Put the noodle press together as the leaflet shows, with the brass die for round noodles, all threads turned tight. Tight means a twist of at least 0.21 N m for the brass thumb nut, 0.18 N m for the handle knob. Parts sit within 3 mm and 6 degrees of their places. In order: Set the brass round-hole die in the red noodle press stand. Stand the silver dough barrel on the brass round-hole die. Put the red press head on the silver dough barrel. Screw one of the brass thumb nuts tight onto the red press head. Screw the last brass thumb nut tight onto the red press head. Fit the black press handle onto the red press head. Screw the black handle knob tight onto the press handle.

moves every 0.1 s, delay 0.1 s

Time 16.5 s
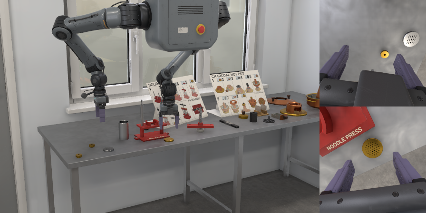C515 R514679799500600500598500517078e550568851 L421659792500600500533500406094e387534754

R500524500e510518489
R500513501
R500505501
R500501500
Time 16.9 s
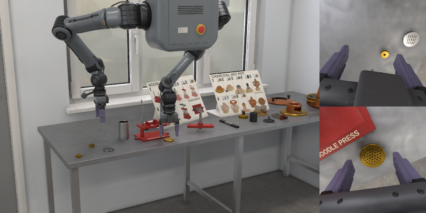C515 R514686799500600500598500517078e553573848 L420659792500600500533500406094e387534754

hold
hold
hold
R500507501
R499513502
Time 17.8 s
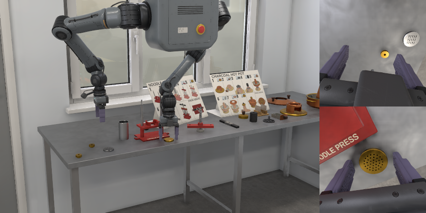C515 R513692799500600500598500517078e553576845 L421659792500600500533500406094e387534754

hold
R500500500500500500466
hold
hold
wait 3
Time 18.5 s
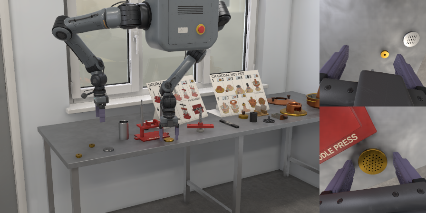C515 R513692799500600500598500517064e554576845 L421659792500600500533500406094e387534754

hold
hold
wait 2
R499486501500503500500
R498470502500508500500
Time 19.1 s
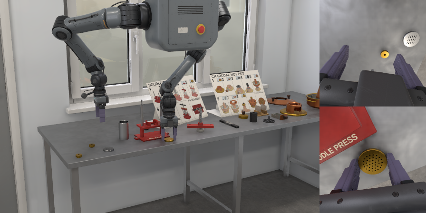C515 R514691799500600500599500517055e554575846 L420660792500600500533500406094e387534754

R493458505501516500500
R489452507500524499500
R485450510500529499500e501488510
R483451513500532500500e495485510
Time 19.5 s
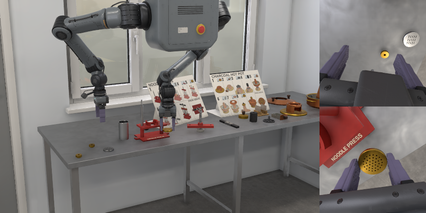C515 R510672801500600500599500489055e557571851 L421660792500600500533500406094e387534754

R481452513500534500500e485476513
R480452514500535500500e475463516
R478453514500535500500e471454516
R478454515500535499500e471449514
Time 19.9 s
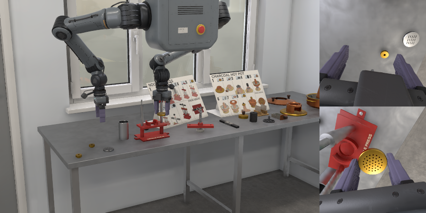C515 R502651807500600500581501441055e549556858 L421659792500600500533500406094e387535754

R479454515500533499500e474446511
R479456515500529500500e479445508
R481465513500522500500e484454504
R485477510500515500500e489467501
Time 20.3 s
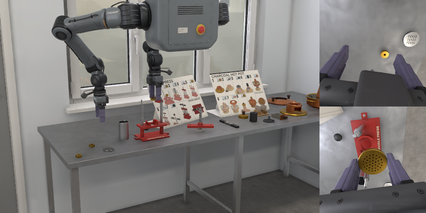C515 R492632814500600501546500411055e539534861 L420659792500600500533500406094e387535754

R492494505500509500500e494487499
R497506502500504500500e498501499
R500508500
hold
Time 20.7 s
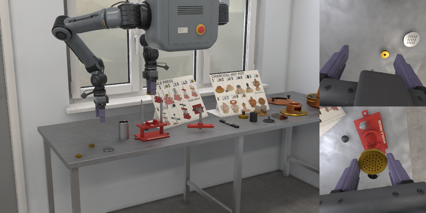C515 R489630816501600500535500407055e537531861 L421660792500600500533500406094e387535754

hold
hold
R500515501
R500531503500501501500
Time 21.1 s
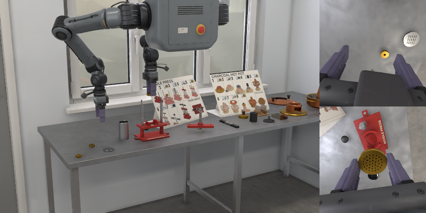C515 R489633816501600501536500407055e537533861 L421659792500600500533500406094e387535754

R500543502
R501549501
R500552500e497530489
R500551499e496528487
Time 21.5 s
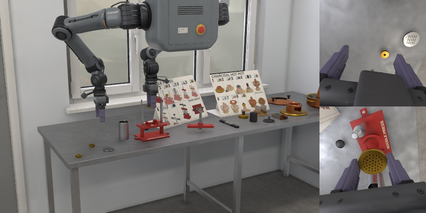C515 R489654817500600500535500406055e537546857 L421659792500600500533500406094e387535754

R500541500e497523489
R501531500e499518491
R500521501e499512494
R499514500
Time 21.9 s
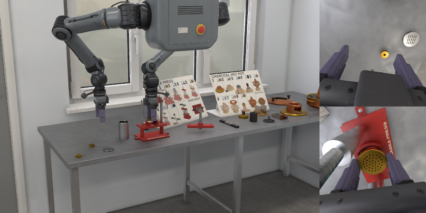C515 R489669817500600500535500406055e536554853 L421660792500600500533500406094e387534754

R500511500
R500510500
R500506500
hold
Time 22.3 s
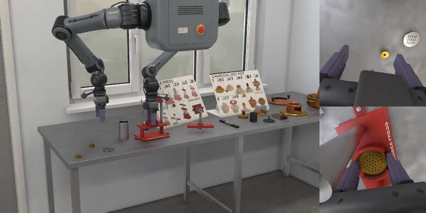C515 R489673817500600500535500406055e536557851 L421659792500600500533500406094e387535754

hold
hold
R500501500500500500510
hold
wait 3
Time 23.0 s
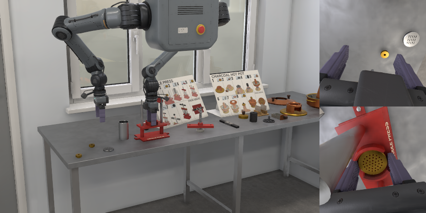C515 R489673817500600500535500406065e536557851 L420660792500600500533500406094e387535754

hold
R500492500 L506499503500500500486e501503501
R500479500 L516499509e504513503
R500465501 L527498515e507519508
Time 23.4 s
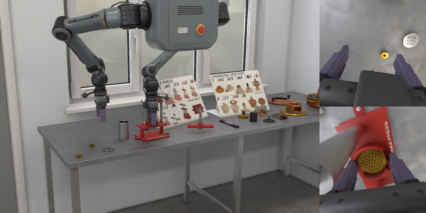C515 R489669816500600500535500406065e536554853 L424659794500600500533500406094e387537755

R501456501 L535497520e512517520
R504451502 L540496523
R509450504 L542497524
R518455506499495499473e516468517 L539501521500499500500
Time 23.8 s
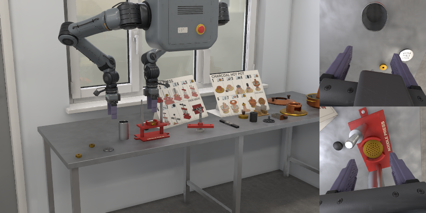C515 R491648817499600501535501406065e540543859 L440658803500600500533500406080e394543766

R527460508499488499500e522466518 L532506517
R536469511500483500500 L521511512
R543479513500481500500 L510514505
R547489514500479499500 L502512501
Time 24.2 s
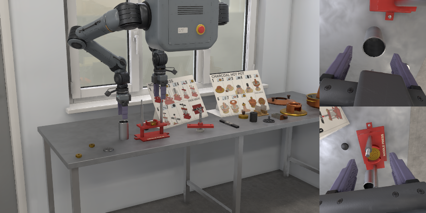C515 R506634822499600500555501417053e553530867 L450662809500600500534500406080e401549774

R547497515500477499500
R548502515500475500500e548489507
R549504515499475500500e553492503
R549505515499475500500e565503498
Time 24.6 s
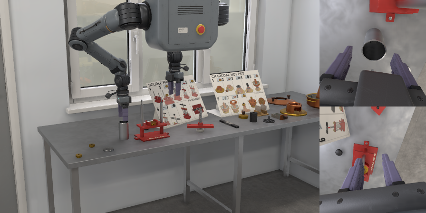C515 R527634829500600500582500442038e575526870 L450663809500600500534500406080e401549774

R549506515500475500500e571513490
R549508515500476499500e573515484 L500501499
R548509515500477499500e570511478
R545515515501478500500e561508474
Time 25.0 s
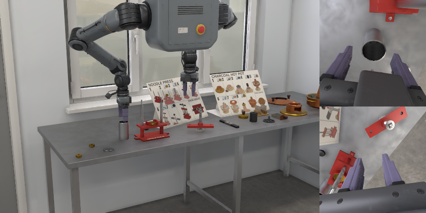C515 R549637835500600499597499475038e606531864 L450664808500600500534500406080e401549774

R541523513501481500500e550509474
R530527509500485500500
R514527505500491500500
R502520502501496500500
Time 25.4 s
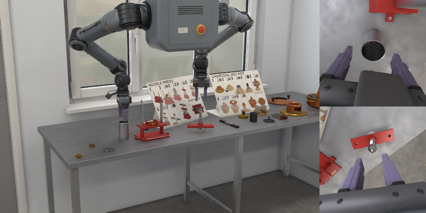C515 R562648839500600499600499496038e620535856 L450664808500600500534500406080e401549774

R499509500500498500500
hold
hold
hold
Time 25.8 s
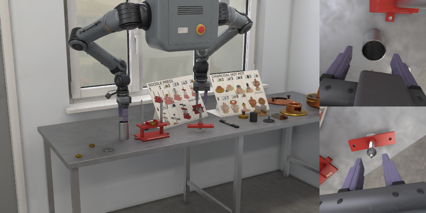C515 R561650839501600499600499498038e619536856 L450664808500600500534500406080e401549774

hold
L500509499
L500518499
L501521498e507509503
L501518498
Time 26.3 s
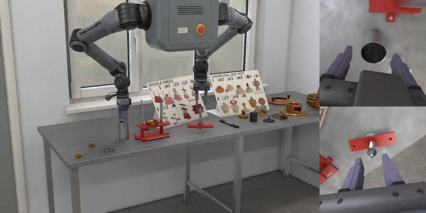C515 R561650839501600499600499498038e619536856 L450669808500600500534500406080e403553774

L500514500
L499510500
L500506499
hold
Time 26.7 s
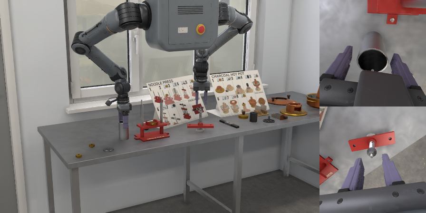C515 R561650839501600499600499498038e619536856 L450674808500600500534500406080e405555775

hold
L500499501499500500464
hold
L500500501
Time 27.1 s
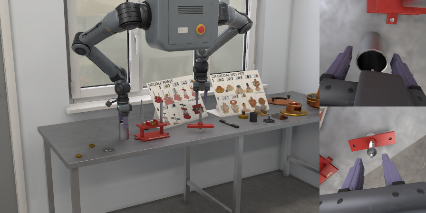C515 R561650839501600499600499498038e619536856 L450674808500600499534499406080e405555775

hold
hold
hold
hold
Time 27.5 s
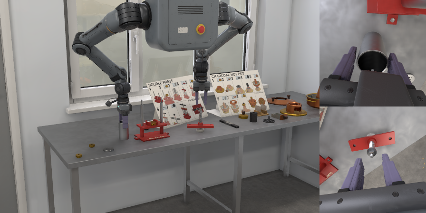C515 R561650839501600499600499498038e619536856 L450675808500600499534499406055e405555775

hold
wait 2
L500486500
L501470501
L504456506501498500500
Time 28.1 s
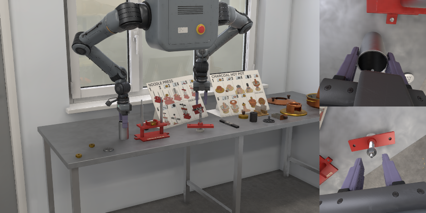C515 R562650839501600499600499498038e619536856 L450671808500600499534499406056e403552774

L509451511501497500500e493475506
L517454518500497500500e503477517
L524461526500497500500e513484524
L531473533500497499500e523491530
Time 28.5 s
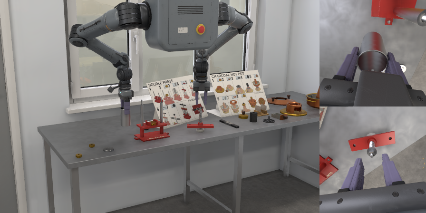C515 R561650839500600499600500498038e619536856 L455651813500600500537500407056e403543780

L536483535500497499500
L542488528500497500500
L546490516501497500500
L546492495501497500500
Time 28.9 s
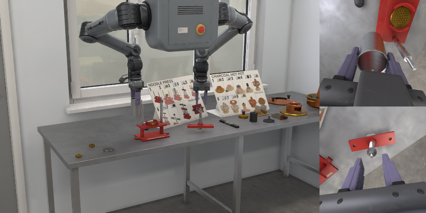C515 R561650840501600500600499498038e619536856 L472644826500600500542500409056e417543793

L540494477500497500500
L531500473500498500500e514507507
L521506479500499500500
L511510489
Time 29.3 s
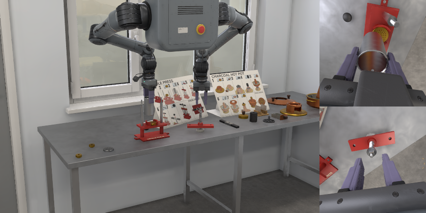C515 R561650839501600499600499498038e619536856 L488643818500600501545501411056e424547797

L503511497
L499508500
hold
L500499500500499500500
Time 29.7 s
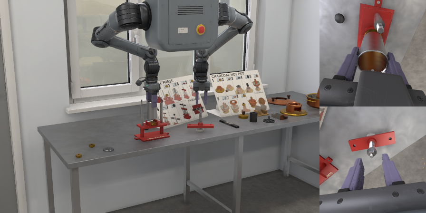C515 R561650839501600499600499498038e619536856 L489647816500600500545500411056e425549796

hold
hold
L500506501
L500513501
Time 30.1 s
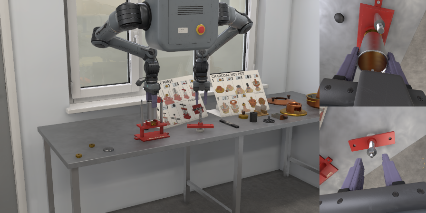C515 R561650839501600499600499498038e619536856 L490648816500600500546500411056e425550796

L501514500
L500510500
L499505501
L500501500
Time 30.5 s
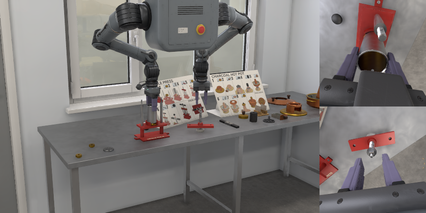C515 R561650839501600499600499498038e619536856 L490653817500600500546500411056e426553795

L500499500
hold
L500500500500500500512
hold
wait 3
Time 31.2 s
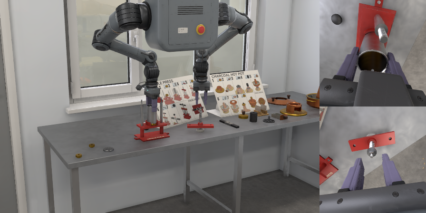C515 R561650839501600499600499498038e619536856 L490653817500600500546500411066e426553795

hold
R500502500 L500498500
R499513502 L499486499
R498523503501500501500 L494475497
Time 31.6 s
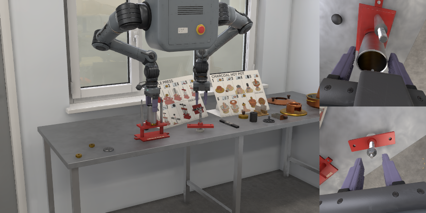C515 R561653840501600500600499498038e618537857 L490651816500600500546500411067e426552796

R498523501 L477484489e475486490
R500517500500499500462e499513497 L462501480e464492478
R499509499 L454512475e461498470
R500503500 L454517474499500500486e463500466
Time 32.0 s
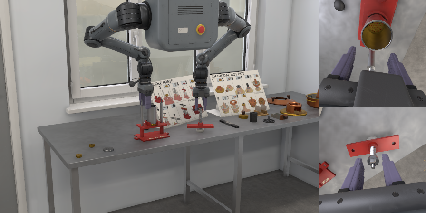C515 R561660840500600500600500499031e617542856 L475649809500600501546501411067e413548787

R500500501 L456519476e465500464
L456519476e469500463
L455520475500499500500e471498462
L456520476
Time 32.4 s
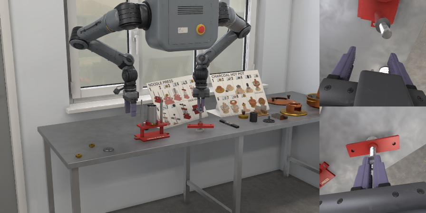C515 R561660840500600500600500499009e617542856 L456658798500600500547500412067e399548771

L456520477
L456520476
L455520476500499500500
L456519477
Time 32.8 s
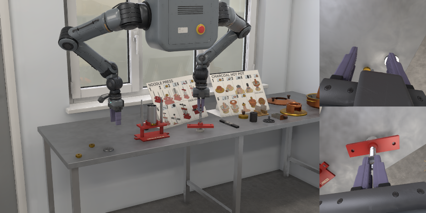C515 R561660840500600500600500499009e617542856 L436666788500600500547500412053e390547754

L456520476e490501463
L456521476
L457522477
L461523480
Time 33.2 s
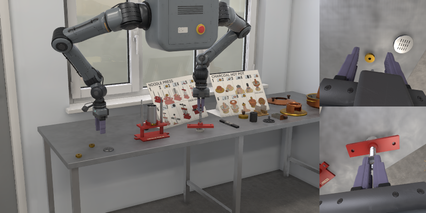C515 R561660840500600500600500499009e617542856 L417676777501600500548499412053e387547740

L474525486
L489524494
L498515499
L500505500
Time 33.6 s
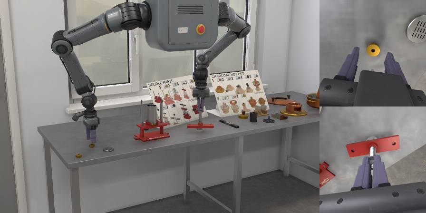C515 R561660840500600500600500499009e617542856 L410685774501600500547500412053e388551739

hold
hold
R500485500
R500468500500499500500
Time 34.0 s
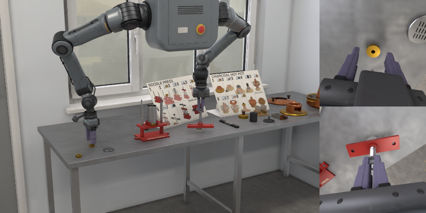C515 R561658840500600500600500499009e618541856 L410685773500600500548500412053e388552739

R497455501501497500500
R494448501500495500500
R488446501500494500500
R482448501500494500500
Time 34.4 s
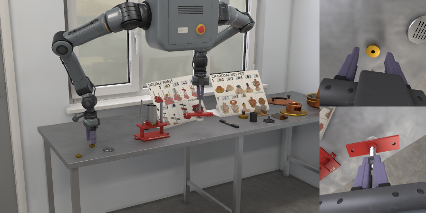C515 R558637840500600500600500505009e622532855 L410685773501600500548500412053e388552739

R473453501500493500500e479482516
R465458502500493500500e466482521
R458463502500493500500e455477524
R454469502500493501500e446467522
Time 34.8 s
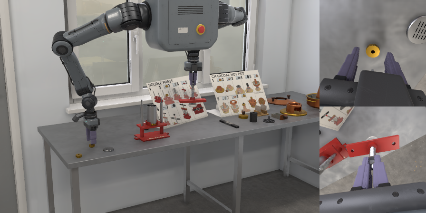C515 R544618841500600500599500516009e608524864 L410685773500600500548500412053e388552739

R452475502500492500500e442467518
R450478502500492500500e443475512
R449480498500492501500e444476506
R449480496501492501500e446473502
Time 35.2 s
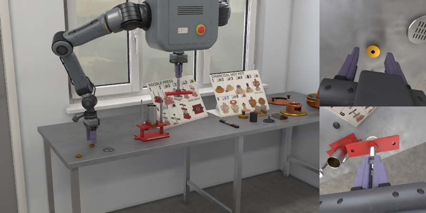C515 R522608841500600500596500527009e583511870 L410685773500600500548500412053e388551739

R451480491500493501500e448479497
R452480484500493501500e449477493
R457481475500493501500e449475488
R463483467500493500500e451481486
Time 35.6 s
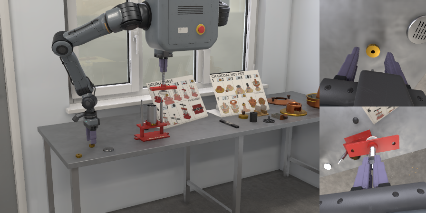C515 R502600834500600500593500538009e560500867 L410685774500600500548500412053e388552739

R468491460500494500500e453493486
R473501459500495501500e455502485
R483514470500496500500
R491523485500497500500
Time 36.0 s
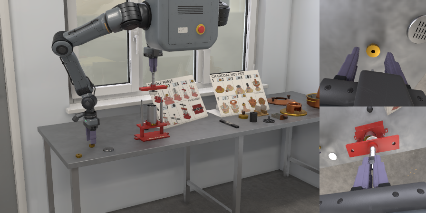C515 R490601818500600501589500545009e541500861 L410685773500600500548500412053e388552739

R497522495500498500500
R500516499
R501508500
R500502501
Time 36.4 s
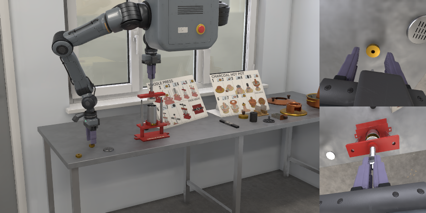C515 R490608816500600501588500547009e537506861 L410685773500600500548500412053e388552739

hold
hold
hold
R500501501
R500503501499499500500
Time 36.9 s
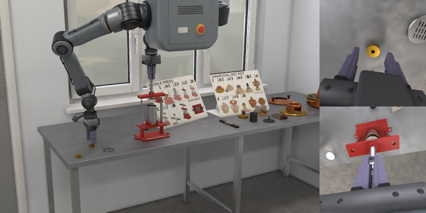C515 R489609817500600501588500547009e538506861 L410685773500600500548500412053e388552739

R500504501
R500505501
R500505500
R500504500
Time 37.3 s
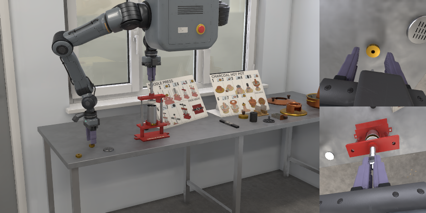C515 R490611817500600500588500547009e538508861 L410685773500600500548500412053e388552739

R500504500
R500505500
R500505500
R500504500
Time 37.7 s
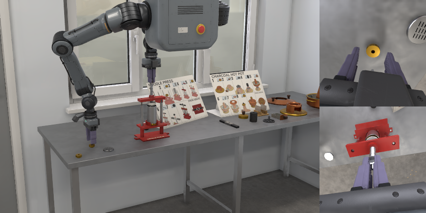C515 R490614817500600500588500547009e537510861 L410685773500600500548500412053e388552739

R500504500
R500505500
R500505500
R500504500
